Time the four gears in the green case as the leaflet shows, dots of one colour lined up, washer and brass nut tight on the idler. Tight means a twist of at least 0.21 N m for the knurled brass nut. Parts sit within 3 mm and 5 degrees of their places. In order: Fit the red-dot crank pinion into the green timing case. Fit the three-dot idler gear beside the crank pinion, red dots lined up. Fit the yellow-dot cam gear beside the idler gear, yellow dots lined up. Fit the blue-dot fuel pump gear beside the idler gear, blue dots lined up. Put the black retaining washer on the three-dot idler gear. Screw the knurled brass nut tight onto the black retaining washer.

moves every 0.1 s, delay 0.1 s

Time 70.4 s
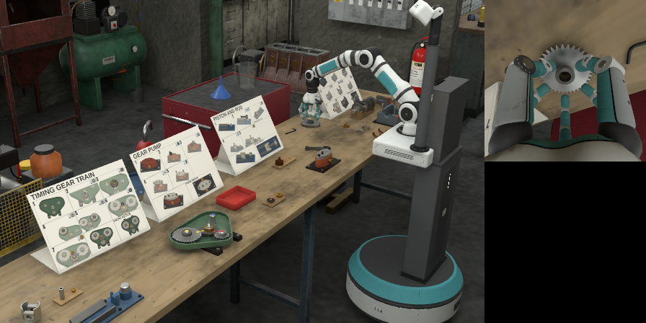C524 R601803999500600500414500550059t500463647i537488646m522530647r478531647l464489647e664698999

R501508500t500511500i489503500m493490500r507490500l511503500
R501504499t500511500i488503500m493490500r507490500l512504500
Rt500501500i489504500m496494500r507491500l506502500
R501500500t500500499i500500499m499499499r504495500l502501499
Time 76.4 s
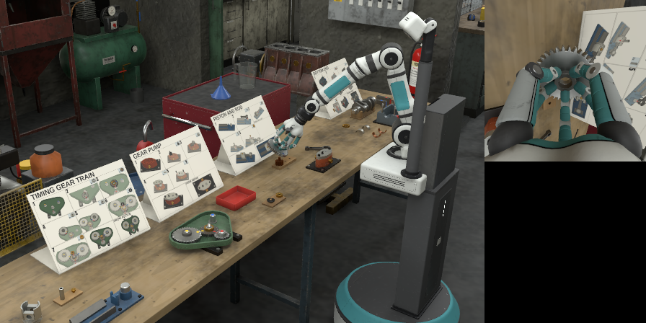C524 R545780915445583512490480597030t500476647i523492646m514519647r487518646l478493647e660666891

B483559500
B483559500
B483560500
B483560500
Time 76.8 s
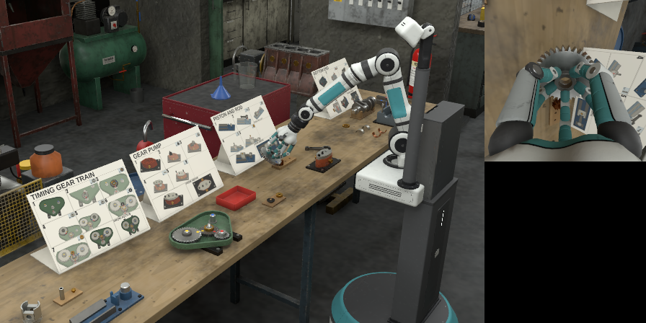C524 R536779890445583512490480597030t500476647i523492646m514519647r487518646l478493647e651666866

B483560499
B483560499
B483560500
B483559500
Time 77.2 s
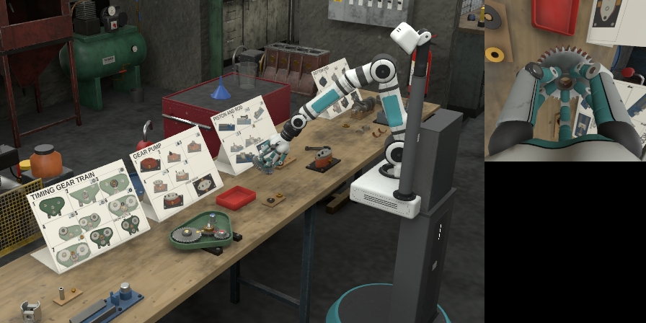C524 R526779866445583512490480597030t500476647i523492646m514519647r487518646l478493647e641666841

Ri465510475r521474477l534506477 B483558500
B483557500
B484556500
B484555500
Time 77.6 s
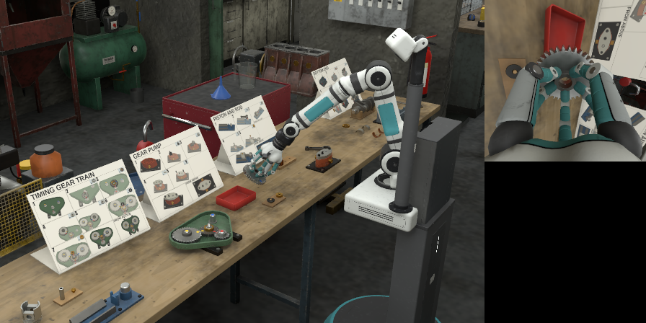C524 R516779841445583512490480597030t500476647i523492646m513519647r487518646l478492647e631666817

B485554500
B485552500
B486550500
B486547500
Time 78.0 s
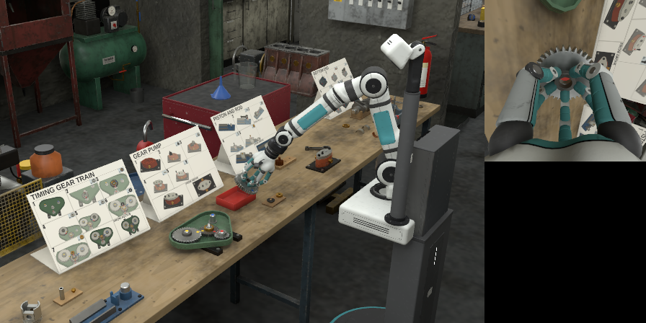C524 R507780819445583512490480597030t500476647i523492646m513519647r487518646l478492647e622666794

B487545500
B488543500
B488541500
B489538499
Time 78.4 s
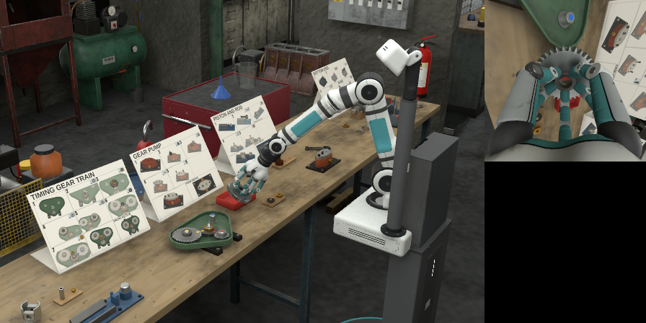C524 R500779800445583512490480597030t500476647i523492646m513519647r487518646l478492647e614666775

B490535499
B491532500
B491530500
B492527500
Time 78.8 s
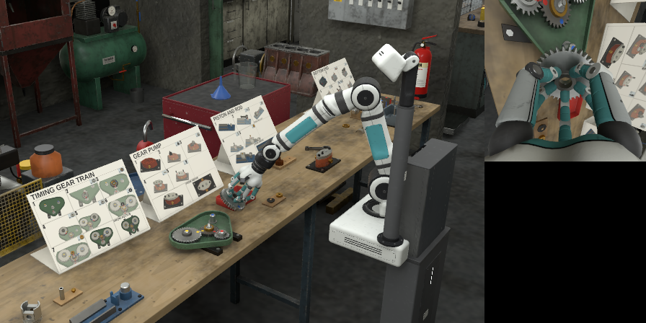C524 R495779787445583512490480597030t500476647i523492646m513519647r487518646l478492647e609666760

B493523500
B495519500
B496516500
B496513500
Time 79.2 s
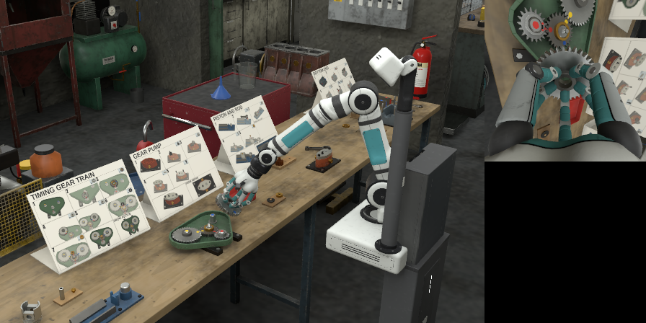C524 R490779775445583512490480597030t500476647i523492646m513519647r487518646l478492647e605666750

B497510500
Ri465510474m481469475r521475477l533507478 B498507500
hold
hold
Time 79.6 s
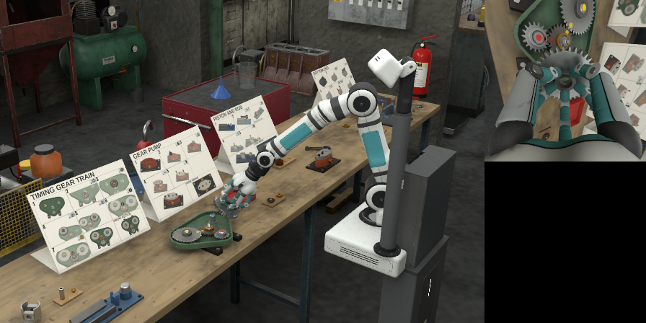C524 R488779771445583512490480597030t500476647i523492646m513519647r487518646l478492647e603666746

hold
hold
hold
hold
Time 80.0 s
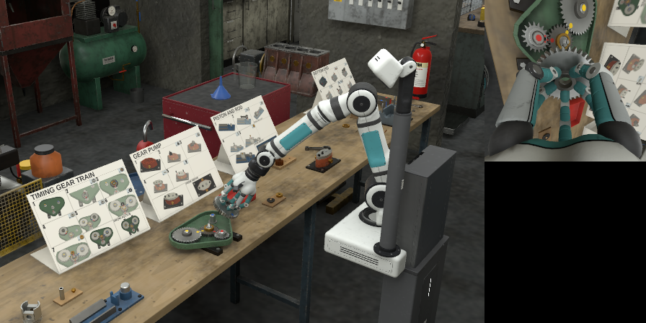C524 R488779771445583512490480597030t500475647i523492646m514519647r487518646l478492647e603666746

hold
hold
R497498504498503499500
R492501509496507497500
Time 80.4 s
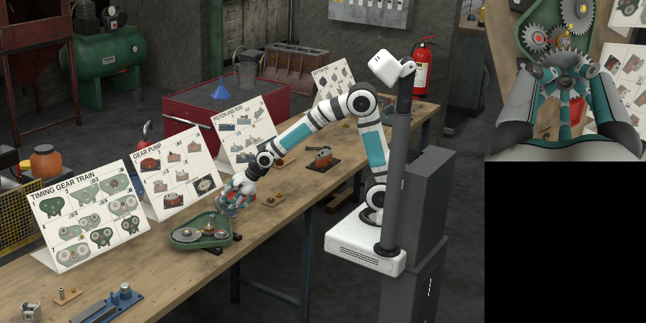C524 R488780771445583512491480598030t500475647i523492646m514519647r487518646l478492647e603666746

R490502511494510494500
R491501510492512492500
R491499509491513491500
R491500509492513490500
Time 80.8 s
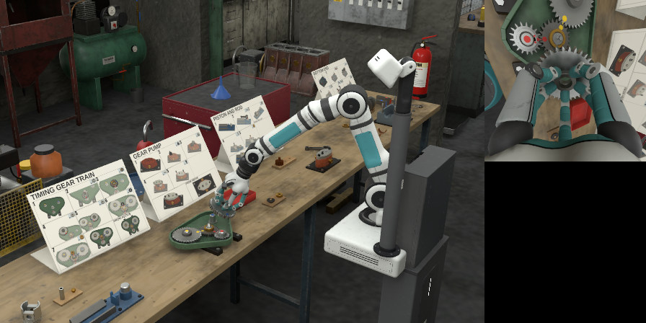C524 R484782775456589511505490599030t500475647i523492646m514519647r487518646l478492647e595669748

R490500510493513490500
R490501510493513490500
R490501509493513490500
R491501509494513489500
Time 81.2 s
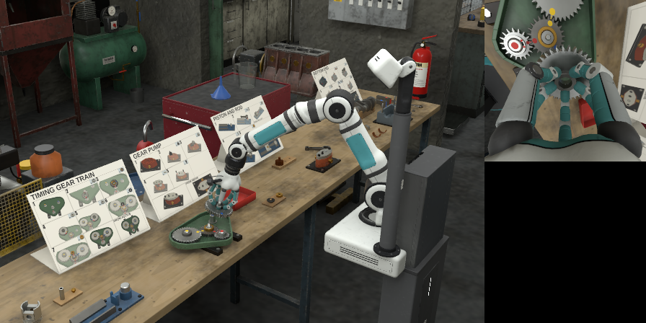C524 R479784779473596507523500597030t500475647i523492646m514519647r487518646l478492647e585674752

R491501509495514489500
R491502509495514490500
R491502509496513491500
R492502509497512491500
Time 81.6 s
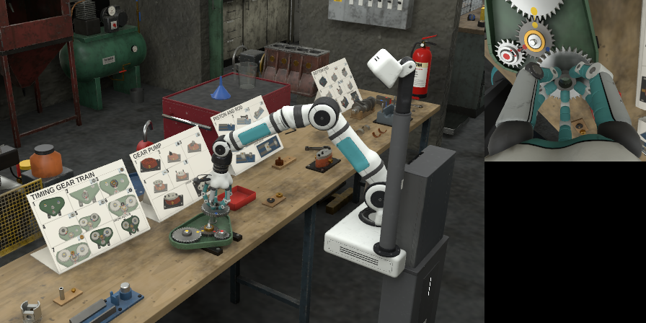C524 R475787783490600503543502590030t500475647i523492646m514519647r487518646l478492647e573682756

R493504508498510493500
R494506506498508496500
R497507503
R500507501
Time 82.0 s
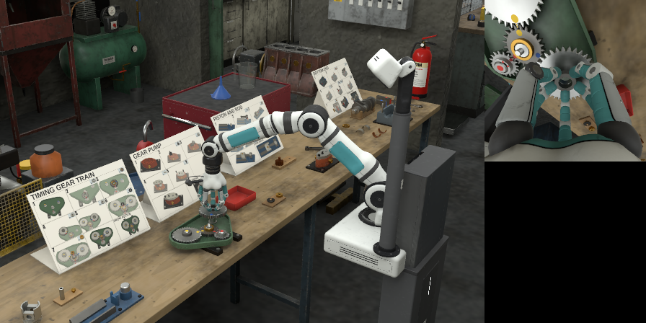C524 R472791786500600500555500584030t500475647i524492646m514519647r487518646l478492647e564691759

R501508500t501527484i465510475r520475478l533506478
R501508500
R502508500
R502508500
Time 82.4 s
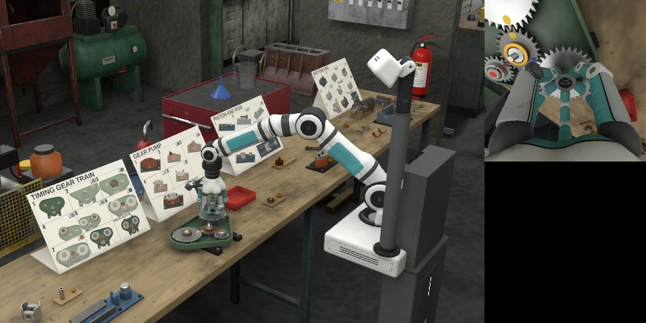C524 R472795786500600500555500584030t500475647i523492646m514518647r487518646l478492647e563693760

R501507500
R501506500
R501502500
Rt501527485i464510474l533506479
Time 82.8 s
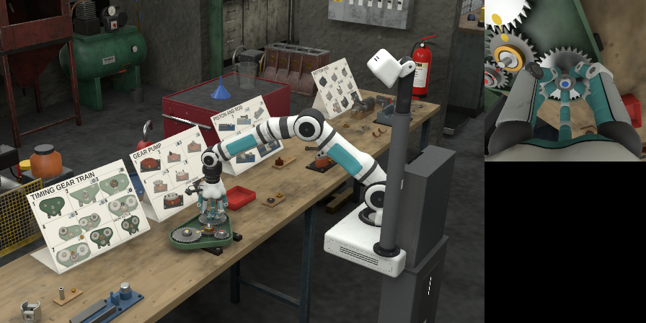C524 R472801786500600500555500584030t500476647i523492646m514519647r487518646l478492647e561694760

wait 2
R501500500t500514493i480506489m489483490r511486491l518503491
Rt500500499i500501500m500500501r501500500l501500500
Rt500499500i501500500m501500500r500501500l499500500
R502500500500500499500m501500500
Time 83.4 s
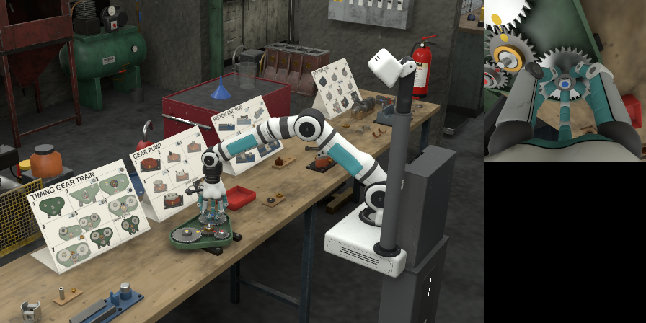C524 R472800786499600500555501584032t500475647i524492647m514519647r486518647l477492647e561695760

R502501500t500500499i500500499m501500499r500500499
Rt500500499i500500499m501500499r500500499l500499499
Rt500496499i504498499m503504499r498504499l496498499
Rt500492499i508497499m506508499r495508499l491497499
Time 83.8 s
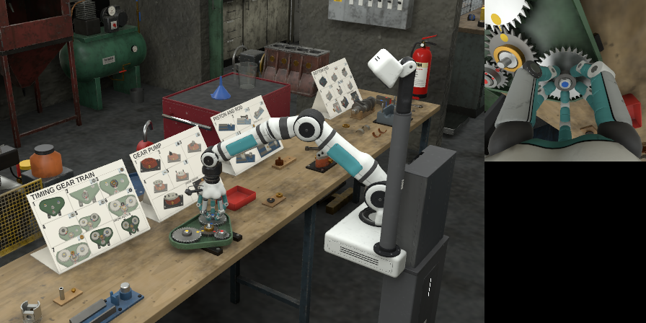C524 R472801786500600500555500584036t500473647i526491646m515521647r485520647l476492647e561695760

Rt500492500i509497500m507509500r495508500l490497499
Rt500494500i505499501m506508500r496505501l494499500
Ri500501501l498500501
Rt500499500i501500500m501502500l499500500
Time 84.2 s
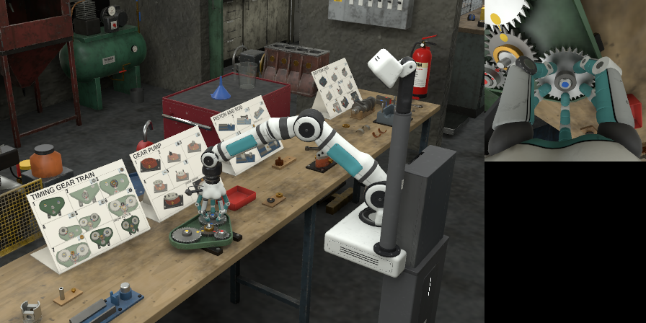C524 R472801786500600500555500584053t500465646i533489646m521529646r481527646l467489646e561695760

Rt500505499i495502498m495494498r504495498l505502498
Rt500511497i488504495m490487495r508489495l513504495
Rt500516494i481507491m486481491r513483490l520506491
Ri484505493m489485493r510487492l516505493
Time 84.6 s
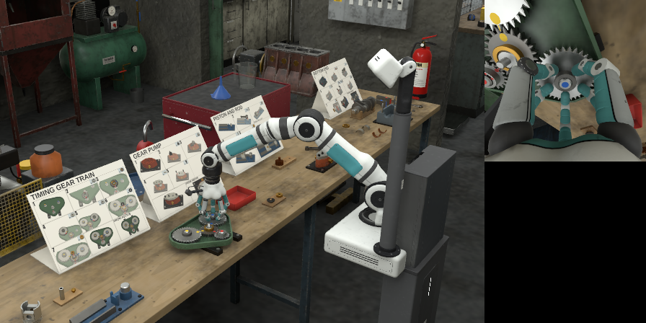C524 R472801786500600500555500584038t500471645i526491644m516522643r485521644l474492644e561695760

R501492500t500493503i507498504m506508504r493509504l491497504
R501481500t500491504i509497505m507510505r492511505l488496505
R507471505500498501500t500490504i510497504m508511505r491513505l487496505
R519469512501495502500t500496501i505499501m503505502r496505502l494498502
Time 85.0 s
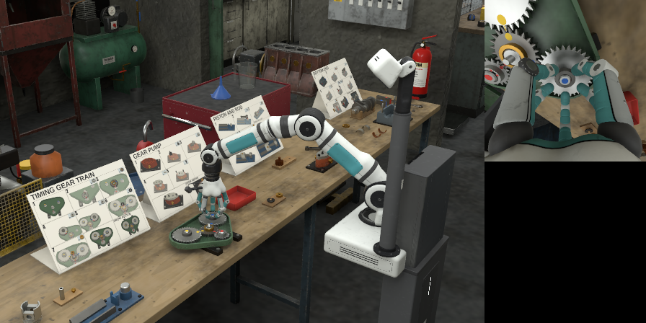C524 R472796786500600500554500584048t500467647i531490647m519526646r481526646l470490646e562694760

R529474518502490504500t500500499i500500499m500499500r499500500l500499500
R534482521503486506500t500502499i498501499m499498499r502498499l502501499
R536490522504484507500m499498499
R536494522505484507500
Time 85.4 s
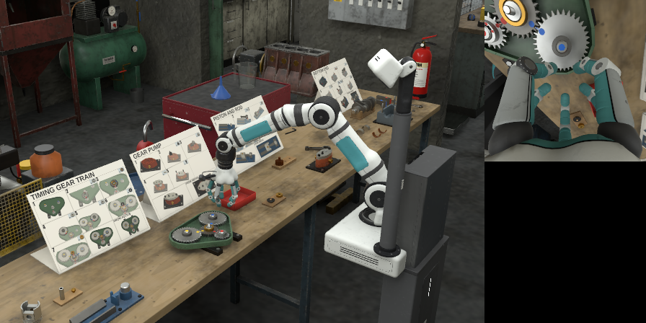C524 R484787794493600503540500592052t500466646i532489646m520528647r480528647l467489647e573683760

R535496522506484507500l501500500
R535496522507484507500
R535496522508485506500
R535497522509485506500
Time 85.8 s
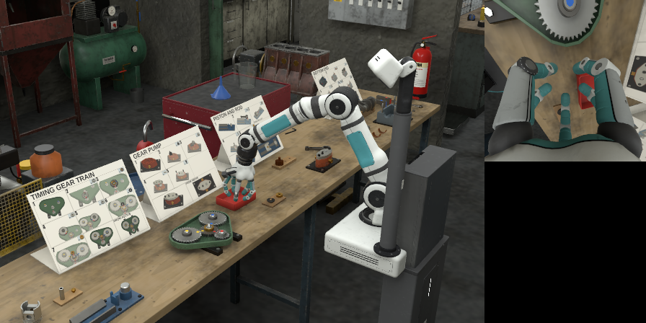C524 R498786803481598509517494598051t500466646i532490646m520527646r480528646l468490647e588674759

R535497521510485505500
R535497521511486504500
R535497521512486503500
R535497521512486502500
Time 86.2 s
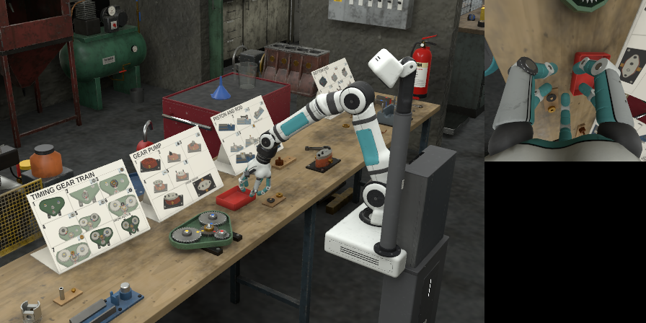C524 R512785813471594518496480598051t500466646i532490646m520527646r481528646l468490647e601668757

R534497521513486502500
R533497521513487501500
R534497521514488500500
R534497521514488498500
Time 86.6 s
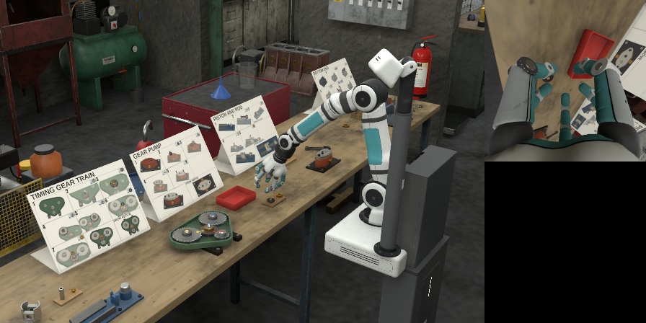C524 R526783822464589529478462590051t500466646i532490646m520527646r481528646l468490647e610665753

R533497520513489497500
R532497520511491496500
R527497518508494496500
R521498513504497497500
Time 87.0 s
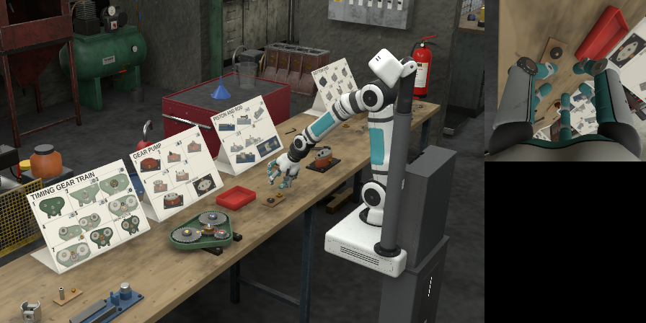C524 R540782831462584539463448577051t500466646i532490646m520527646r481528646l468489647e617664750

R513499508502500498500
R506499504
hold
hold
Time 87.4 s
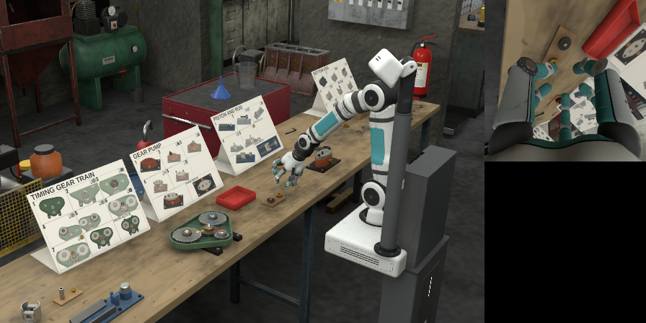C524 R544782833464584541461447575051t500466646i532490646m520527646r481528646l468489647e619664750

hold
hold
hold
R501500500
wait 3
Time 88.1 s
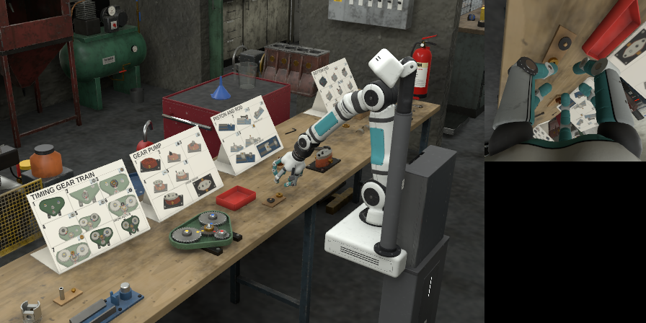C524 R544782833464584541461447575051t500466646i532490646m520527646r481528646l468489647e618664750

R496506501497499498500t500496500i504499500m502503500r497503500l496499500
R490512502494499495500t500495500i505498500m503504500r497504500l495499500
R487515504490498491500
R488515504487498488500
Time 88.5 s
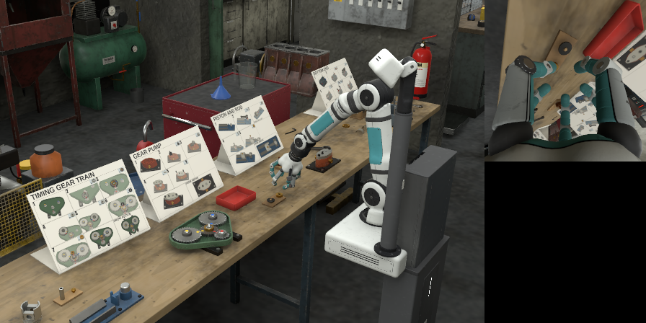C524 R541786834468588535457454578058t500463647i535489646m522530646r478530646l465489647e615665753

R488515504486498487500
R488515504487498487500
R489515503487498487500
R489515503487499488500
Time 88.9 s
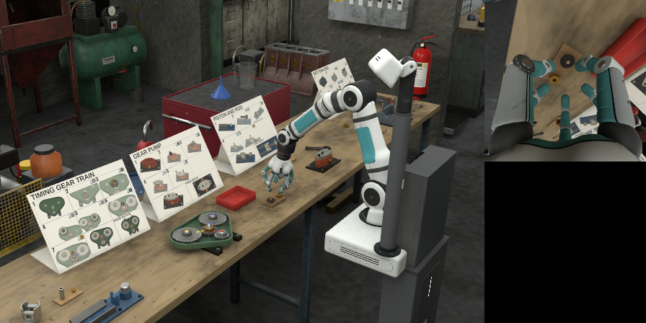C524 R536793835486598516448479583061t500462647i537488646m523531646r478531646l463488647e603669765

R490516503489499490500
R491518503492499492500
R495517502495499495500
R499513500
